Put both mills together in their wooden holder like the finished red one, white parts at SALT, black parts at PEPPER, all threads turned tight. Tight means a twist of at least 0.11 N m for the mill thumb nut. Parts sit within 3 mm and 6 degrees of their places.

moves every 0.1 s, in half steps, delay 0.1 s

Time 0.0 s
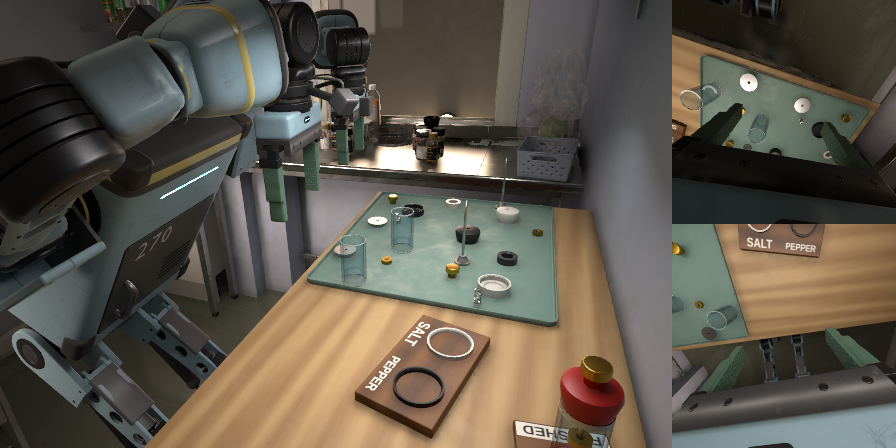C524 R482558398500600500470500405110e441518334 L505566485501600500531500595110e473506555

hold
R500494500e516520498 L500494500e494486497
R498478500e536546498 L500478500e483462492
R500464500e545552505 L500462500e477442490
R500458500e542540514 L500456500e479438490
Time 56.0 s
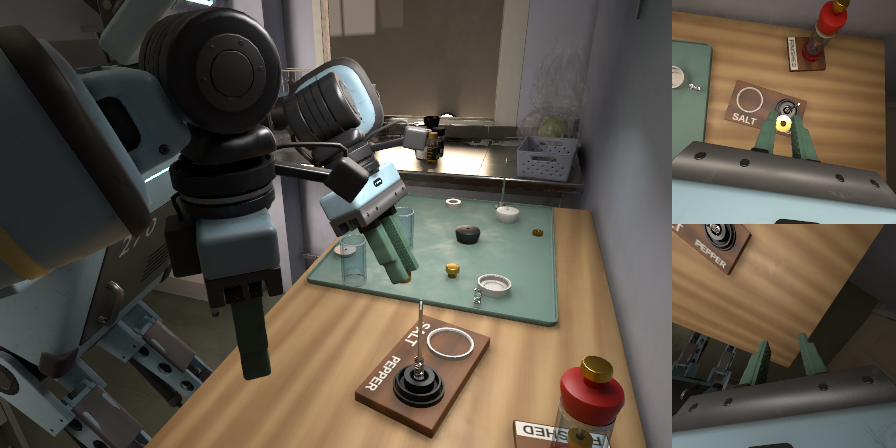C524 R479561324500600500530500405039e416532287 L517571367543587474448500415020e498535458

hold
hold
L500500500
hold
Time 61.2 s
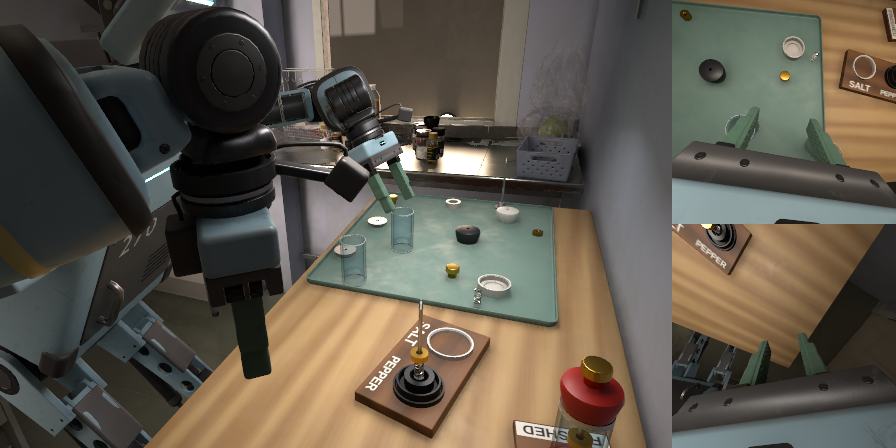C524 R479561324500600500530500405039e416532287 L527580451542586471443500418067e488545542

L510518559
L507520531
L503516512
hold
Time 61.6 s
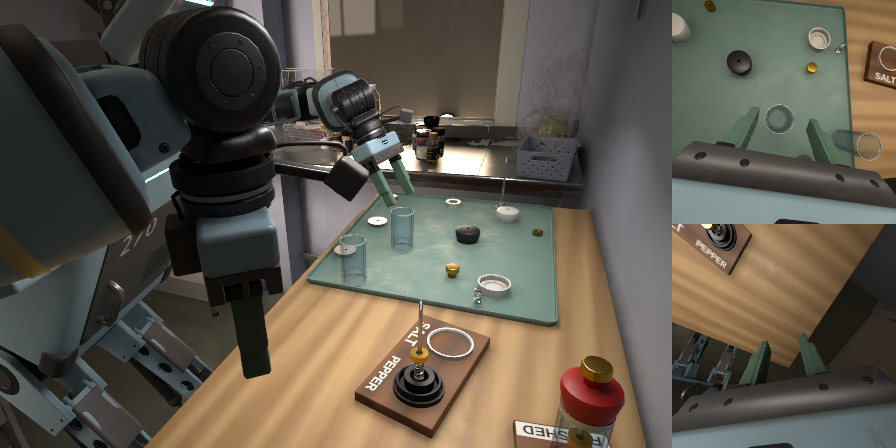C524 R479561324500600500530500405039e416532287 L529584465541586470442500418067e478547552

L500502500
hold
hold
L500510500
L500524500
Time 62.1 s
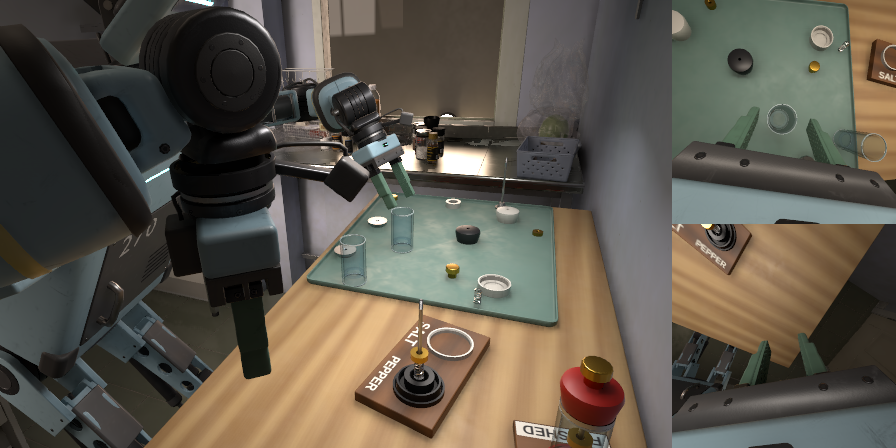C524 R479561324500600500530500405039e416532288 L529585465541586471442500418067e478547552

L500538500
L500546502
L500540500
L500526500
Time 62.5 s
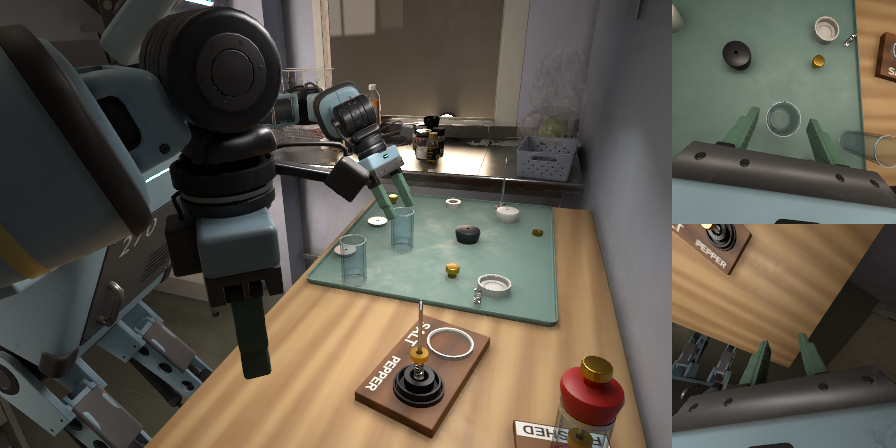C524 R479561324500600500530500405039e416532288 L529592465541586471442500418067e477550553

L500512500
hold
hold
hold
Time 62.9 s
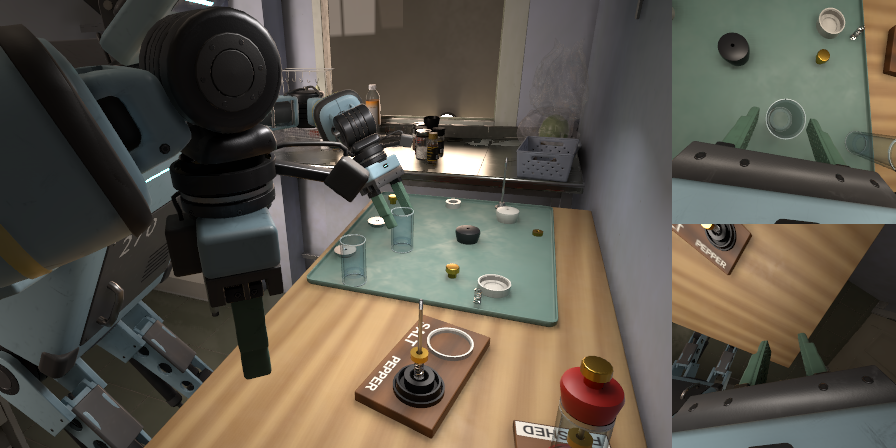C524 R479561324500600500530500405039e416532288 L529596465541586471442500418067e477551553

L500500500500500500475
hold
hold
hold
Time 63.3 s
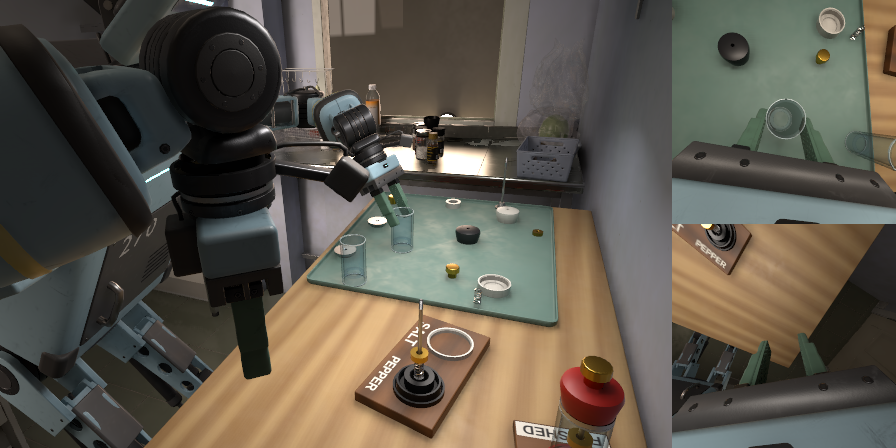C524 R479561324500600500530500405039e416532288 L529596465541586471442500418046e477551553

hold
L500500500500500500495
L502492500
L502480500
L500464500
L498448500
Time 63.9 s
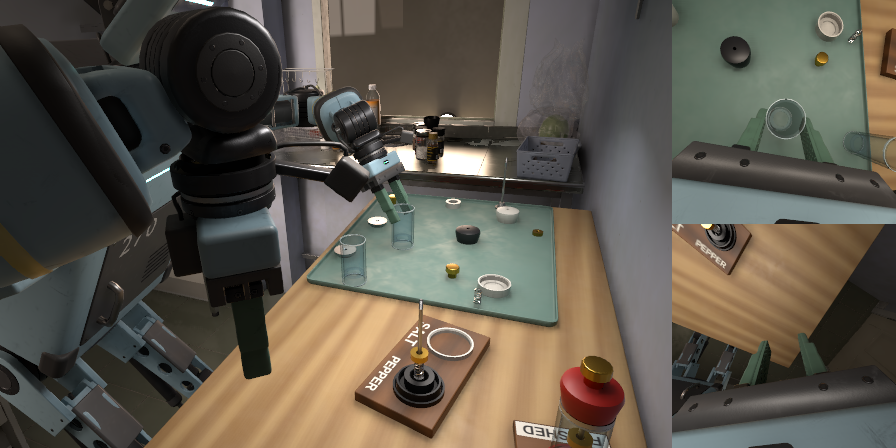C524 R479561324500600500530500405039e416532288 L529593465541586471442500418046e477551553

L499444490e509474493
L499450470
L496456442502502500500
L493458412500504500500
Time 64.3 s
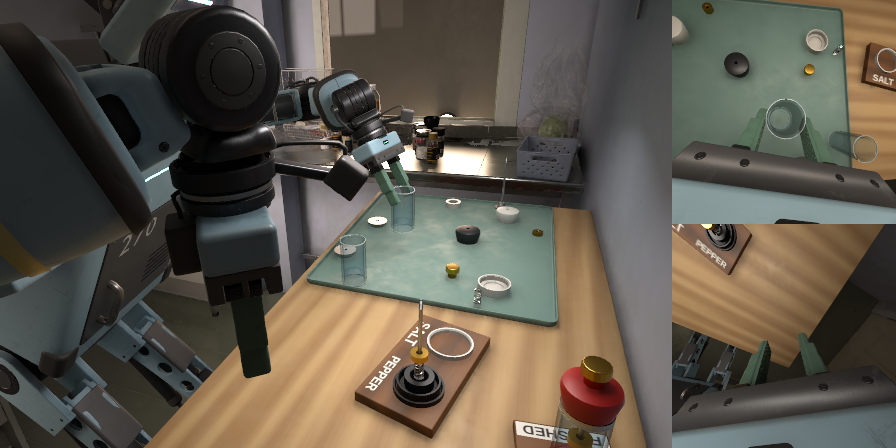C524 R479561324500600500530500405039e416531287 L529582461541586471442500418046e480546550

L490456392500504500500
L487458383500504500500e567472396
L489460380e559466391
L489464380500504500500
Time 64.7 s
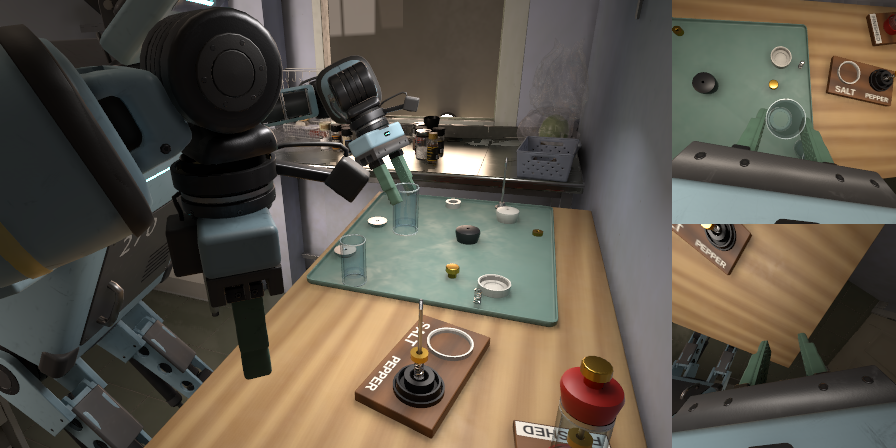C524 R479561324500600500530500405039e416532288 L527573438540586470440500420046e494542532

L489466380500504500500
L487466379498504498500
L487464379498504498500
L489464380500504500500e509468382
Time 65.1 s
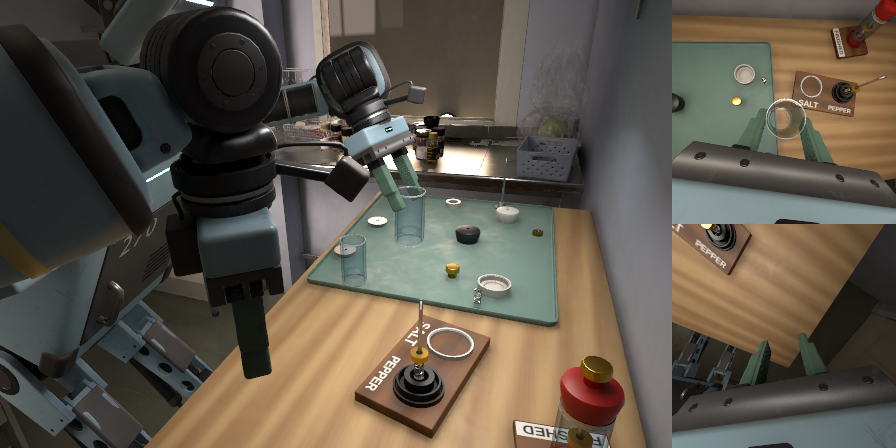C524 R479561324500600500530500405039e416532288 L525566411540586469438500422046e503536507

L489464380500506500500e498466386
L489466378
L489470380498504498500
L489468382498504498500
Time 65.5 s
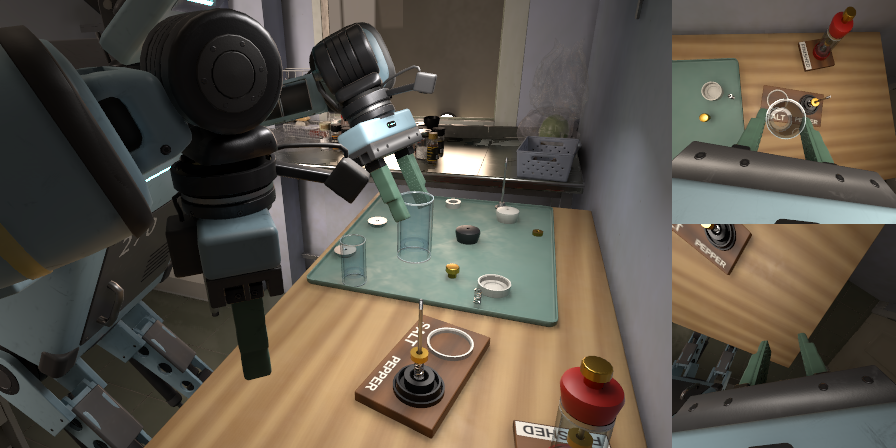C524 R479561324500600500530500405039e416532288 L522558385538587468435500424046e503529482

L491474394500504498500
L493484412500504498500
L496494440
L498504466
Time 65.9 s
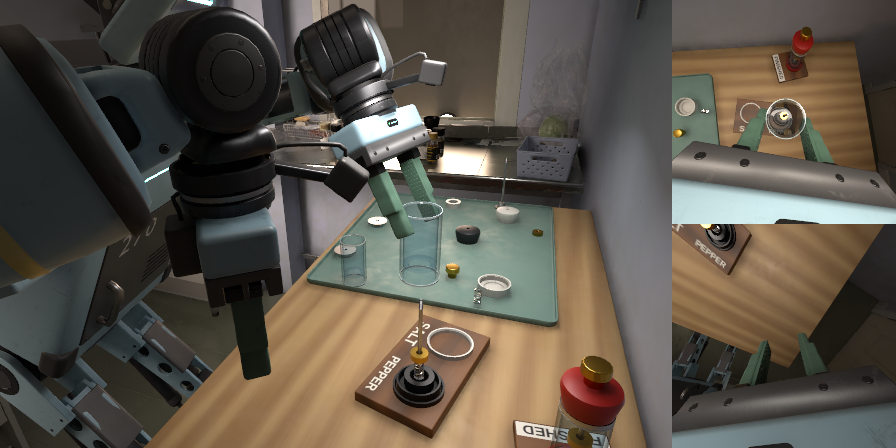C524 R479561324500600500530500405039e416532288 L520554364538587467433501426046e497526459

L502506486
L502504496
hold
hold
hold
